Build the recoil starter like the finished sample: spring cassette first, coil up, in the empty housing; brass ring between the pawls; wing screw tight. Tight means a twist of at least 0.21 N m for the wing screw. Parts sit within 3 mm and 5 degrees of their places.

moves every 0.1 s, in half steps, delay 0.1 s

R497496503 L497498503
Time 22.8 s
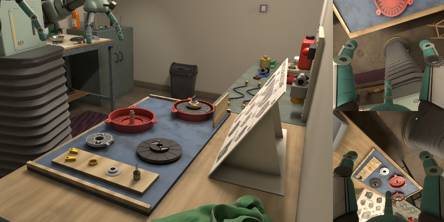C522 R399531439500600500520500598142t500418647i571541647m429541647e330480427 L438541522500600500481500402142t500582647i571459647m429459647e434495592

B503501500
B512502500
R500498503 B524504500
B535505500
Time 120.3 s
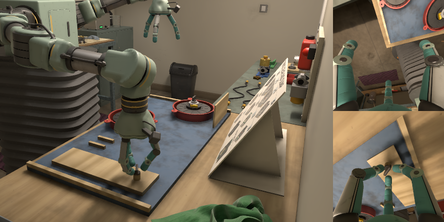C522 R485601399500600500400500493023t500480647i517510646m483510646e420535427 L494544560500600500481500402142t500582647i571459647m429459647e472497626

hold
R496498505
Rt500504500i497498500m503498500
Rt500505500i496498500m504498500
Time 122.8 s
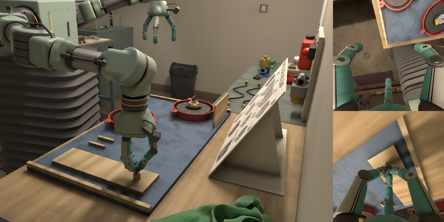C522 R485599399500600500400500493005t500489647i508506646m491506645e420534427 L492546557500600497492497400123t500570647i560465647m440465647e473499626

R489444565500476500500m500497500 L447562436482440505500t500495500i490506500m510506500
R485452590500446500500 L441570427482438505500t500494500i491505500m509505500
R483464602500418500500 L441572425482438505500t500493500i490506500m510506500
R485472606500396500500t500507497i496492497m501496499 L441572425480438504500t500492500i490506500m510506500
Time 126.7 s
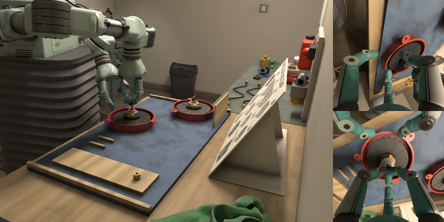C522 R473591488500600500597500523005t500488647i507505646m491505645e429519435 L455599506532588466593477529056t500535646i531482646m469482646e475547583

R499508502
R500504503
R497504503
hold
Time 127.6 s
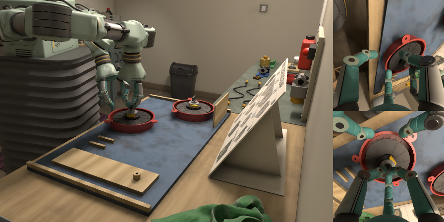C522 R473593488500600500597500523005t500488647i507505646m491505645e429520435 L455599506532588466593477529056t500535646i531482646m469482646e475547583

R499504502 L501522498
R497502503500508500500 L500518500e501490498
R497502500501548498500 L500514503e502492501
R497502500501596498500 L500512503e500490497
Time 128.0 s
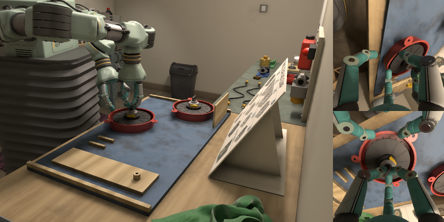C522 R473594488500600500597500522005t500488647i507505647m491506646e429520435 L455603505532588466593477529056t500535646i531482646m469482646e475547583

R497500497500634500500e497538492 L500512503e500496500
R497500497500646500500 L500516503e500494497
R496500499500650500500 L500518503503500500500i499501500e500498497
R494500498500650500500 L500522503t500496500i495503499m505502500e500500497
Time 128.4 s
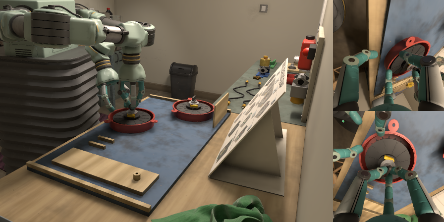C522 R473594488500600500586500449005t500489647i508505647m491506646e428527434 L455604505533588465593477529056t500536646i531482646m468483645e475543582

R493500499500650500500 Lt500491498i489506497m511505498e500506500
R493500499500648500500 Lt500486497i485509495m517508496
R493500502500648500500 L502520504t500488497i489506496m515506496
R493500502500648500500 Lt500491499i497502500m510503499
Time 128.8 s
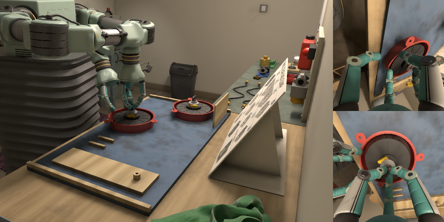C522 R472594487500600500525500403005t500489647i508505647m492507646e428531433 L456604505534587465592475529045t500534645i521488644m471487644e476542582

R493500502500650500500 Lt500495500i505497502m503498501
R493500505500650500500 Lt500498500i508496503m500496502
R493500505500650500500 Lt500499500i507496502m498494502
R495500506502648501500 Lt500500501i506497502m497494503
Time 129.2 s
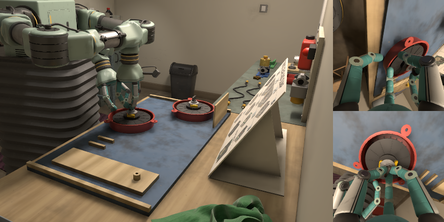C522 R471594488501600500432501426005t500489647i508505647m492506645e427538433 L456604505535587465592475529041t500533645i522487644m476491643e476542581

R496500507502648501500 Li504497501m496493503
R496500507500648503500 Lt500500501i504498501
R499500507499650502500e505544512 Lt500501501m495492503
R499500507499650502500
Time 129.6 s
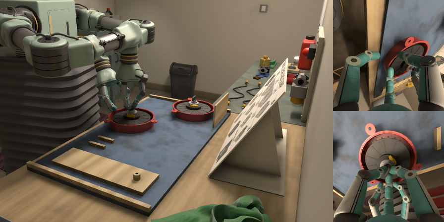C522 R471594488501600501400501494005t500488647i508504647m492506645e427543434 L456604505535587465592474529045t500534645i527484646m475491643e475542581

R499498507500650500500 Li502499500
R500498506502648501500 Lm496493503
R500498506502646501500e505544518
R503498505502644501500
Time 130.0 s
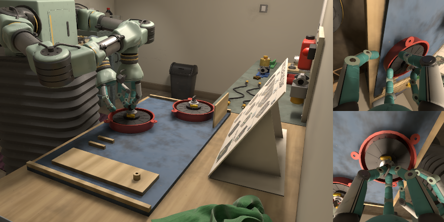C522 R471594489501600500433501574005t500488647i508504647m492506645e428550436 L456604505535587465592474529050t500534645i529483646m472488644e475542581

R503498505500642503500e507522514
R503498503502642501500e505504507 Lt500500501i499500500m499495502
R503498503502640501500e503496503 Li498501500
R502498501500640500500
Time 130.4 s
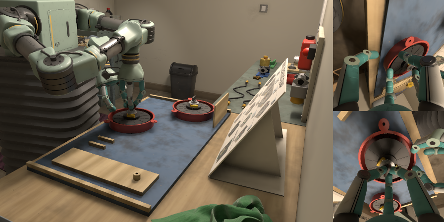C522 R472594489500600500512500599005t500488647i508504647m491506646e428554438 L456604505535587465592474529050t500534645i530483646m472488644e475542581

R502498501500608500500
R500498503500562500500 Li501500500
Li501499500
hold
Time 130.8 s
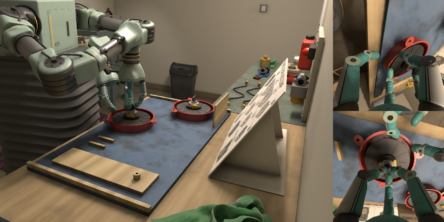C522 R473594489501600500572500569005t500488647i508504647m491506646e428556439 L456604505535587465592474529049t500534645i528484646m472488645e475542581

R499498504502500501500 Lt500501501i501499500
Lm498495501
hold
R499498504500498500500i496494497m500496499 Lt500500501i499501500m499495501
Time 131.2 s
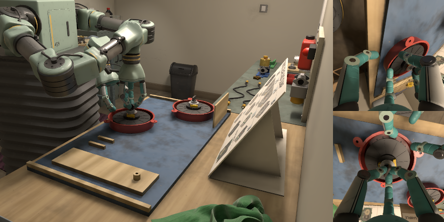C522 R473594489500600500573500568005t500488647i508504647m491506646e428556439 L456604505535587465592474529050t500534645i529483646m472488645e475542581

Rt500504498i498497498m500498499e503488497 Lt500498501i498501500m502497501
R499496504t500499500i501500500m499500500 Lt500496501i495503499m505499500
R499490504t500498500i502501500m498501500
R499484504500498500500t500497500i503501500m497501500e506482500 Lt500498501i498501500m503499500
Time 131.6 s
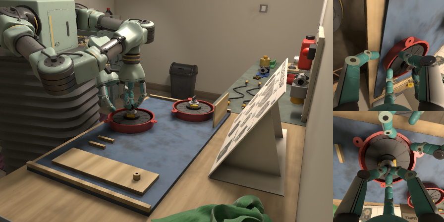C522 R473594489500600500573500569006t500488647i508505647m491507646e429555438 L456604505536587466592474529049t500534645i528484646m471486646e475542581

R500476503500464500500t500497500i504502500m496502500e505450488 Lt500499501i501499500m501498500
R499474502500418500500t500492499i509505500m492504500e501426480 Lt500500501i503498500m500497500
R498478499500376500500t500494499m494503501
R498484499500360500500 Li502499501m499497501
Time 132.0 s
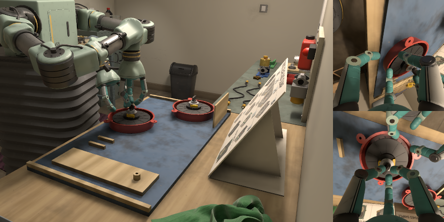C522 R473590489500600500551500586020t500480647i514508646m485509646e429544436 L456604505536587466592474529048t500534645i527484645m472487646e475542581

R500492500500354500500 Lt500501502i502499501
R499496502500354500500m499500500
R497498500500354500500m499500500 Lt500501501m499497500
R497496500500354500500
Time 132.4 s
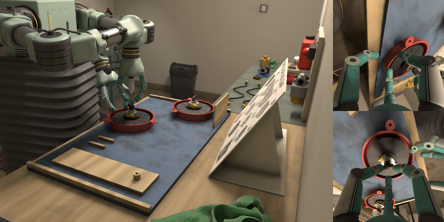C522 R472589489500600500468500595026t500478647i518511647m483510646e429537434 L456604505536587466592474529051t500534645i529483646m471486646e475541581

R498496499500354500500t500501500
R499498502500354500500
R497498500500354500500 Lt500500501m501497500
R497498500500354500500 Lt500499501i499501499m502498500
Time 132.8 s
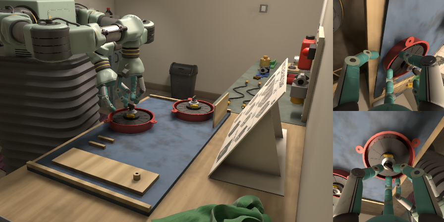C522 R472589488500600500411500546026t500479646i518511647m482510646e429532434 L456604505536587466592474529052t500534645i529483646m470486646e475542581

R498498499500354500500 Li498501499m503498500
R497498500500354500500 Lt500498501
R497498500500354500500 Li499501500
R499498502500354500500
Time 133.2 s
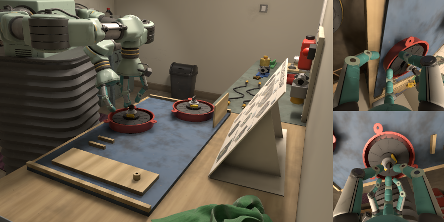C522 R472589488500600500407500462026t500479646i518511647m482510646e428526434 L456604505536587466592474529050t500534645i528484645m470486646e475542581

R499498502500354500500 Lt500499501m502498500
R497498500500354500500 Li501499500m501498500
R497498500500354500500 Lt500500501
R498498499500354500500 Li502499500
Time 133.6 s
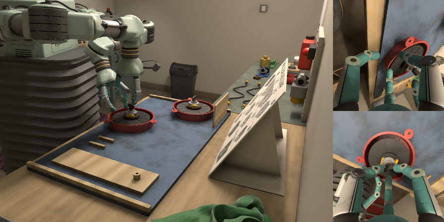C522 R471589488500600500480500402026t500479646i518511647m482510646e428520434 L456604505535587466592474529050t500534645i528484646m470486646e475542581

R500498500500352500500
R500496500500352500500 Lt500499501i499500500m502498500
R499498502500354500500 Lt500498501i497501500m503499500
R497502500500356500500 Lt500497501i497502500m504499500
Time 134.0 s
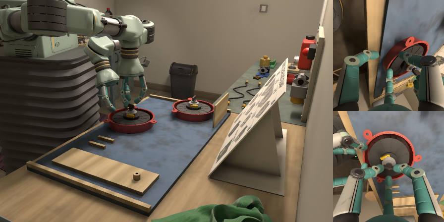C522 R471589488500600500554500416026t500479646i518511647m482510646e428516434 L456604505535587466592474529051t500535645i529483646m470486646e475542581

R497510500500388500500 Lm503499500
R497518500500436500500 Lt500498501i501500500m502498500
R499522502500476500500 Lt500499501m501498500
R499522502t500501500i499499500m501499500 Lt500500501i502499500
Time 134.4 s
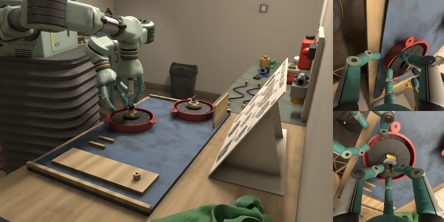C522 R471591487500600500596500471026t500479646i518511647m482510646e428515435 L456604505536587466592474529049t500534645i527485646m471486646e475542581

R500514503t500505500i496497500m504498500 Li502499500m500497500
R503506503
Rt500505500i495497500m504498500
R502498504t500505500i495497500m504497500 Lt500500501
